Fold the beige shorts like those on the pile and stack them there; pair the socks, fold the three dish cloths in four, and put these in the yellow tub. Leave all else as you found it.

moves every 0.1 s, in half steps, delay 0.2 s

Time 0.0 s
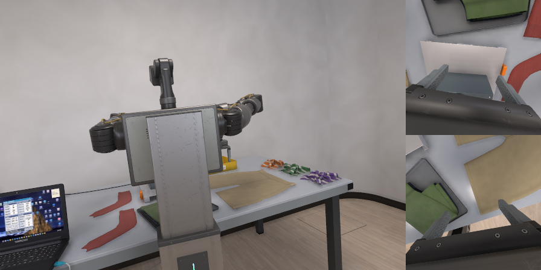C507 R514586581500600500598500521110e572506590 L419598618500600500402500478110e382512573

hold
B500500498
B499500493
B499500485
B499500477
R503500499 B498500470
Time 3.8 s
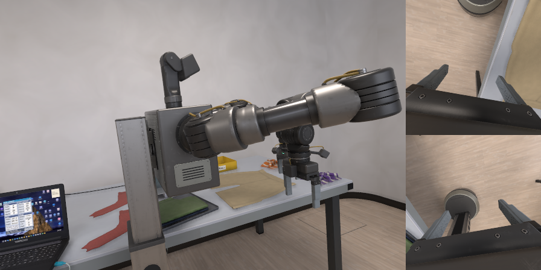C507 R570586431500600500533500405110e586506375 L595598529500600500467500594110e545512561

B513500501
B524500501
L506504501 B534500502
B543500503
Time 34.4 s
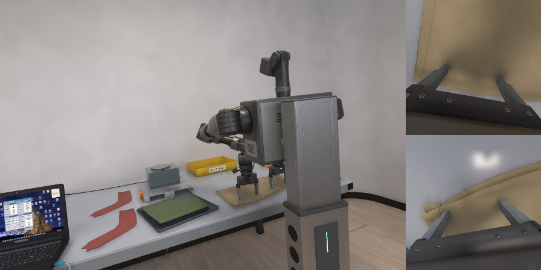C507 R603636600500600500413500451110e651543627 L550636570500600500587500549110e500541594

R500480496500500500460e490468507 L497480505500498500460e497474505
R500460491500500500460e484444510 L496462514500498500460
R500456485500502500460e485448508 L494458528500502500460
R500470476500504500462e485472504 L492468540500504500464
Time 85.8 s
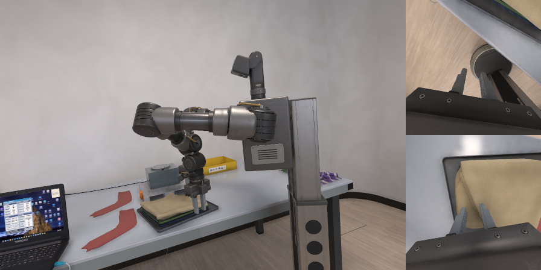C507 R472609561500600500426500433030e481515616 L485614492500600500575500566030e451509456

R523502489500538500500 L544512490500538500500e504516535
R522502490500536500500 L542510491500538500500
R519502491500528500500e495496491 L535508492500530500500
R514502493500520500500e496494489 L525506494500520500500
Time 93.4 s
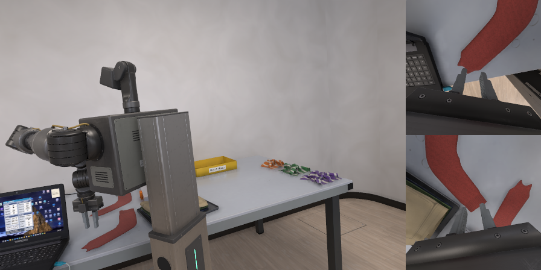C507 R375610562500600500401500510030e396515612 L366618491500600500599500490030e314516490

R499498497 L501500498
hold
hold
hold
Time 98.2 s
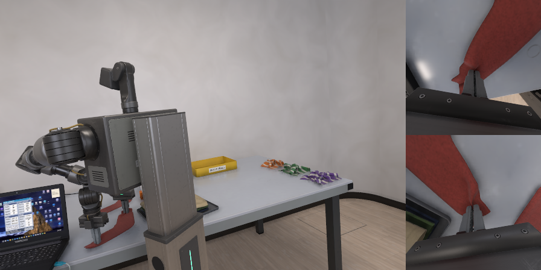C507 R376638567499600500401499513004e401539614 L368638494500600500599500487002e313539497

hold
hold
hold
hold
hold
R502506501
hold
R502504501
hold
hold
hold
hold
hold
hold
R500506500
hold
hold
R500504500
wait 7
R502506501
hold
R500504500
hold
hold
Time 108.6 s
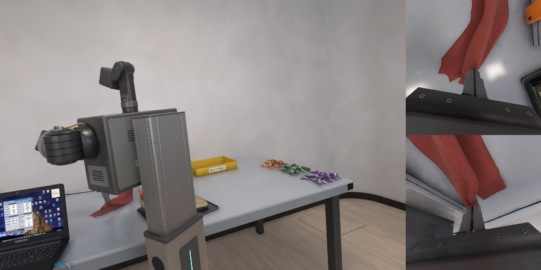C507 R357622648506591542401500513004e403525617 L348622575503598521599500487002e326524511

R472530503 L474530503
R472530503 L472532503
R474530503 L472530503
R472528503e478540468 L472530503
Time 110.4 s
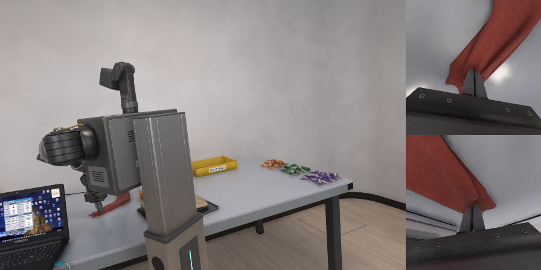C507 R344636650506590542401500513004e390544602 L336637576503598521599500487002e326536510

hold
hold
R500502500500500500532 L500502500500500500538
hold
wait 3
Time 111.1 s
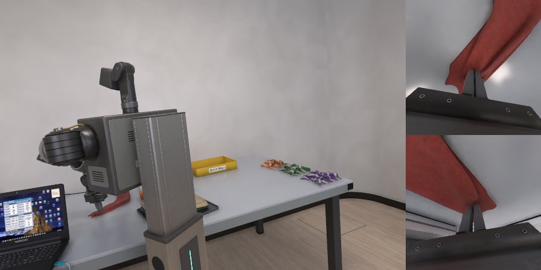C507 R344636650506590542401500513019e390544602 L336637576503598521599500487002e326536510

hold
hold
hold
hold
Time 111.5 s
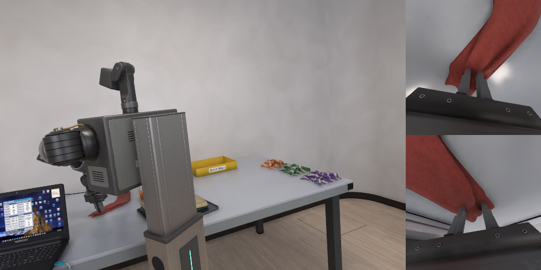C507 R344636650506590542401500513036e390544602 L336637576503598521599500487022e326536510

hold
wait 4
R500488500 L500488500
R500474500 L500474500
R500460500 L500460500
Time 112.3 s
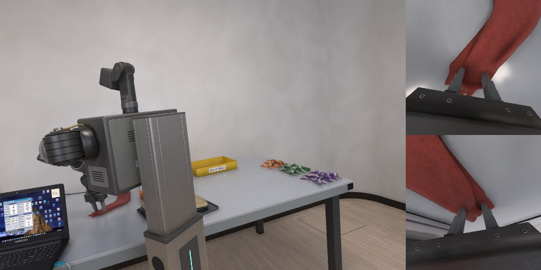C507 R344636650506590542401500513036e390543602 L336637576503598521599500487040e326535510

R503454497 L502454496
R507450490 L501452494
R510452483 L502454490e487456490
R514456474 L503456484
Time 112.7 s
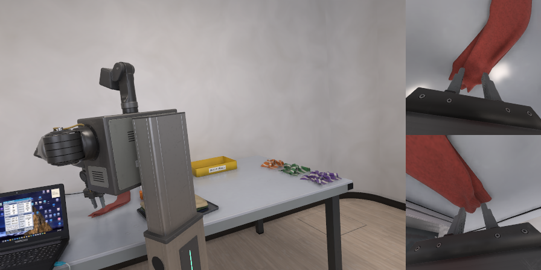C507 R345627649506590542401500513036e393536607 L336628576503598521599500487040e324529509

R517460468 L505458480
R516468470 L505468480
R513476477 L505478485
R509490486 L502488492
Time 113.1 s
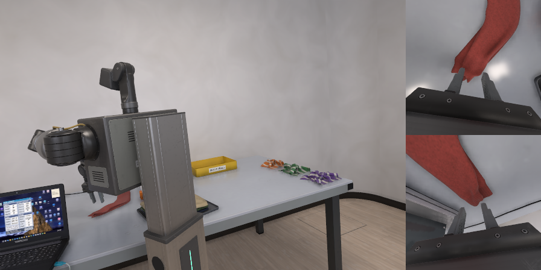C507 R348620644505590543401500513036e396530611 L336620573502598521599500487040e321523507

R502496496
hold
hold
hold
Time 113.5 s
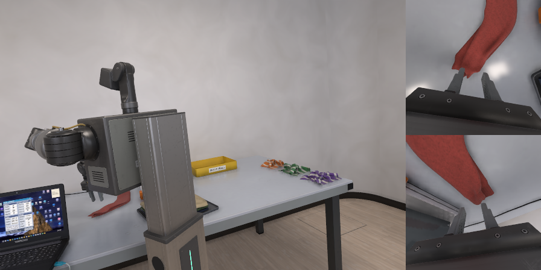C507 R349617642506590542401500513036e398527613 L337618572503598521599500487040e320520505

R509490491496494498494 L499496497498492499510
R516478481494488499500 L496490494496482498500
R523464473490484498500 L493480492495472496500
R530458468489480495500 L493474490495468496500
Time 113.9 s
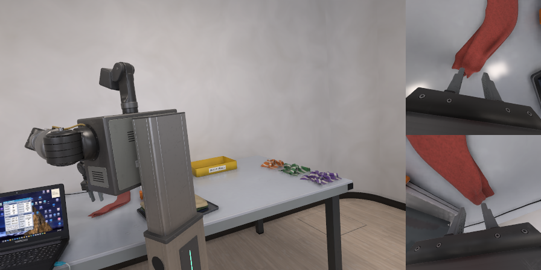C507 R350616641505591541401501511036e399527614 L336618571502598520600500490048e320520505

R532454464487478494500e532436521 L490474489494464495500
R533456462487478494500e525422512 L491476487493464497500
R535458463487478494500 L490476489493462497500
R536464461486478491500 L491480487494464495500
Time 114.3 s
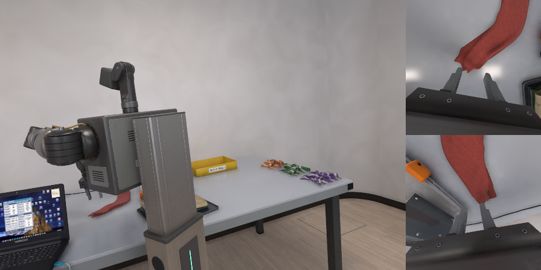C507 R355608634502594535400504497030e406518619 L335613569501599517599496513050e319518504

R536464466485478493500 L489480490494464495500
R533470467487476494500 L490486489493464497500
R531476466487476494500 L492488490493464497500
R531482466487478494500e525470507 L492492490494464495500
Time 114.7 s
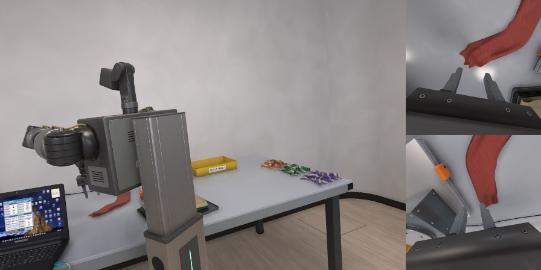C507 R362601627501596527402507481030e412508622 L333609567501599513592495538050e318517503

R532488469489480495500e522464504 L490496489495462496500
R531492470491482496500 L488500488496462498500
R531494470493484497500 L487500490496462498500
R531492470494484499500 L489500490496464498500
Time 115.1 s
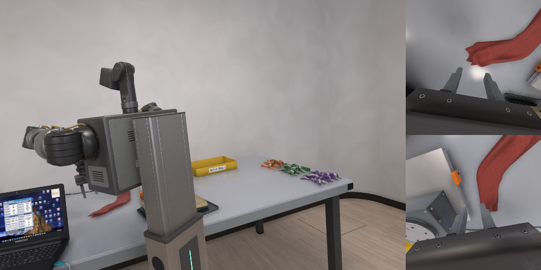C507 R369597620501598519407508464030e419501624 L330608565500600509577494563050e317517503

R531494472494482499500 L491500491498464499500
R531494472494482499500 L490500489498464499500
R529494471495484497500 L489500490498462499500e494494495
R530494470495484497500 L487500490498462499500e497486497
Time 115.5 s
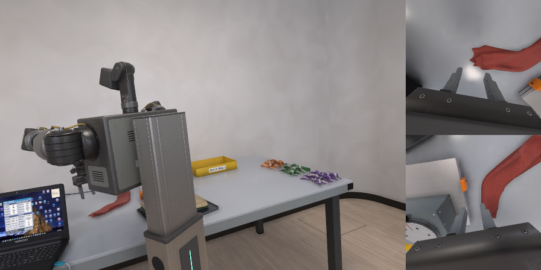C507 R375596615500599516412507454030e423500626 L329608563499600507561495579050e317519502

R531496472495484497500 L489500490498464499500
R531496475494484499500 L489500490496464498500
R530496474494484499500 L489498490497462497500e497498497
R530498474492484498500 L489500490499462497500e499488497
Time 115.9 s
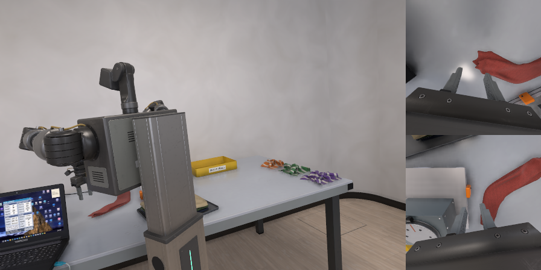C507 R381595609499599512417506444030e428499628 L326608561499600505538495592050e316518501

R530498474495482497500 L488500488498462499500
R530496474495482497500 L488500488498464499500
R530496474494484499500e520494505 L487498490498464499500e496498494
R527498475494484499500e518494504 L487500490498464499500e499490497
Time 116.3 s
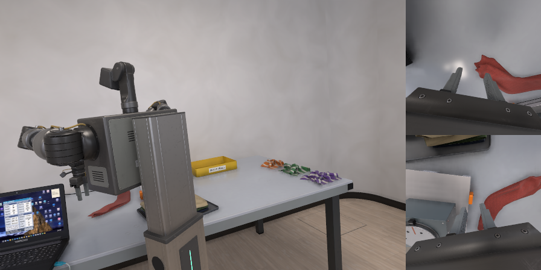C507 R388594604499600508426504433030e433499629 L324608559499600503509497600050e315517500

R529498476494484499500 L489500490496462498500
R531498477495484497500 L489500490496462498500
R529498476495484497500 L487500490498462499500e497498497
R525500479495484497500 L487500490498464499500e494488493
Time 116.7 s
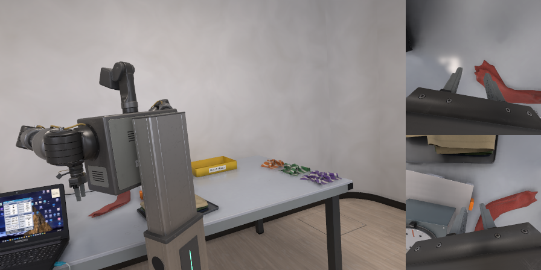C507 R393594599499600504433502426030e436498630 L322608557499600502486498599050e314516500

R521500483494486499500 L489498490499472497500
R517500488496490500500 L494500493499480497500
L496498498500490500500
R503500497
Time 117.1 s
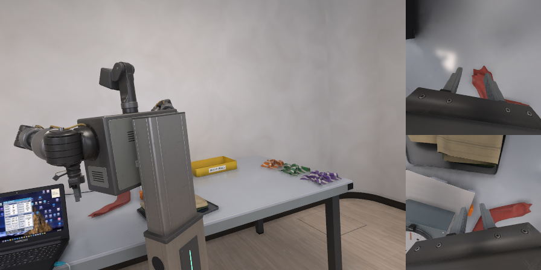C507 R398594596499600500441500419030e439498631 L319608555500600501464500593050e314515499

hold
hold
hold
B500500496
B500500486
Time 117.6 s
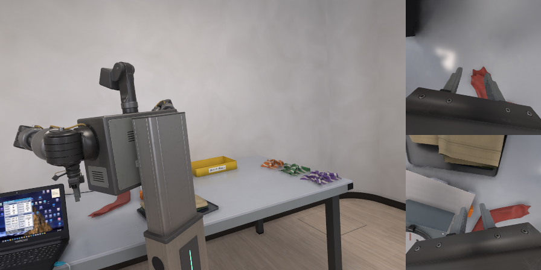C507 R399594595499600500442499419030e440498631 L319608555500600500462500592050e313516498

B500500471
L504500502 B500500455
R505500503 B500500442
L505500503 B500500433
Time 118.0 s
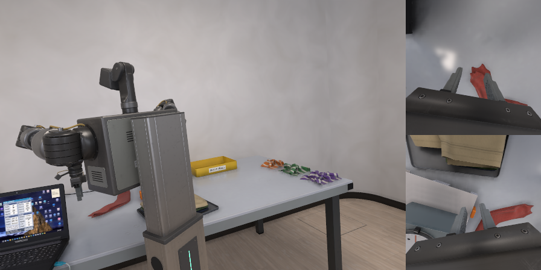C507 R403594596500600500439500421030e446498631 L322608559500600501465499594050e314516503

L504498502 B500500428
L502498501 B500500426
B500500427
B500500432
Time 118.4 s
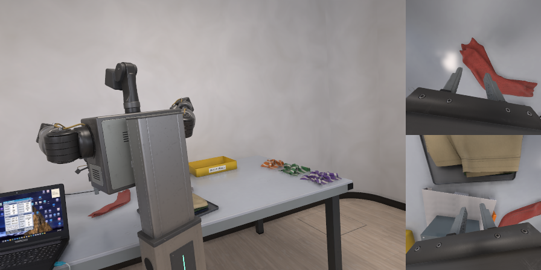C507 R426594601499600500425499434030e474499627 L339608579500600500483500599050e321516525

B500500440
B500500453
L496500498 B500500467
B500500482
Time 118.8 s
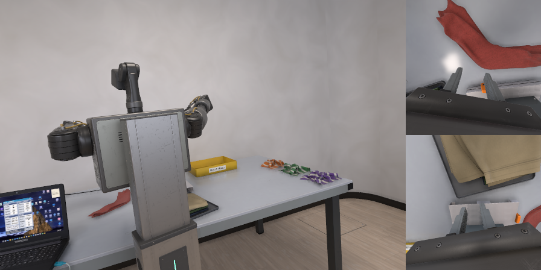C507 R452594601499600500413499451030e507499614 L363608598500600500505500600050e335516551

L495500497
R494500499
R496500500
L500500500
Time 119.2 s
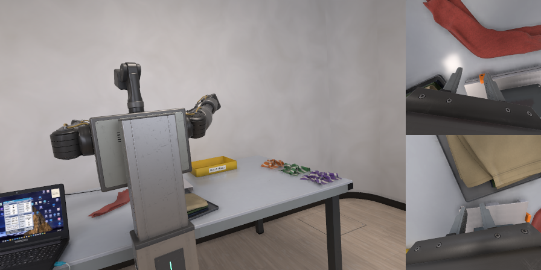C507 R458594600499600500410499456030e512499612 L369608601500600500509500600050e337516554

hold
hold
hold
L497500501
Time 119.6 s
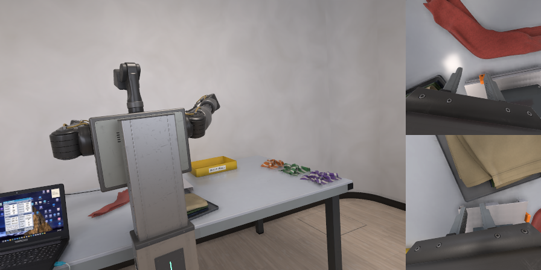C507 R457594600499600500411499455030e511499612 L368608601500600500509500600050e337516554

L489506506
L479514512500502500500
L467524520
L460530524500504500500
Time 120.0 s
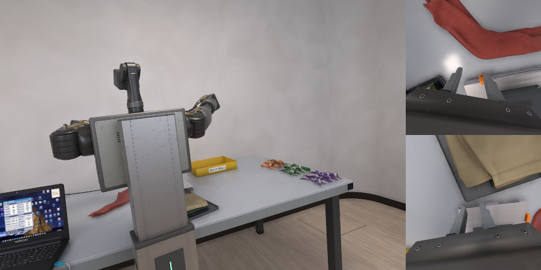C507 R457594600499600500411499455030e511499612 L367608602500600500509500600050e337516554

L462536524500504500500
L468540522500504500500
L476544520
L479544517502502501500
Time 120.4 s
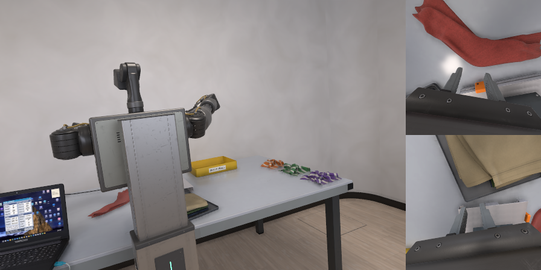C507 R457594600499600500411499455030e511499612 L360614606500600500511500599050e337520554

L486548511
L489550510
L495544506
L496532505
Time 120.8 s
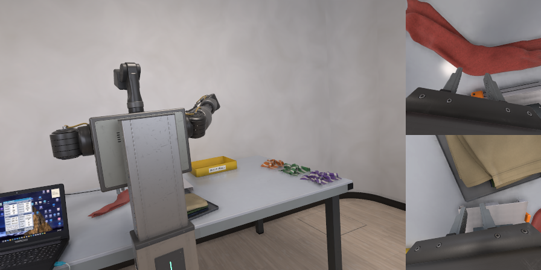C507 R457594600499600500411499455030e511499612 L356623609500600500513500599050e341527555

L499516502
hold
hold
L500500500
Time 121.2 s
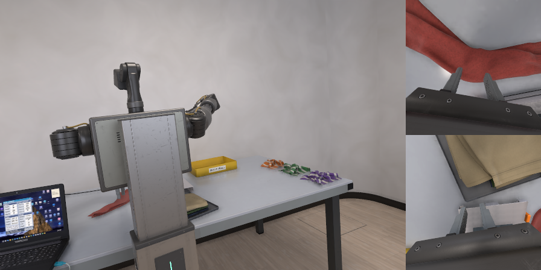C507 R457594600499600500411499455030e511499612 L355630610500600500513500599050e343533556

hold
L499506502
L496518500
L494528499
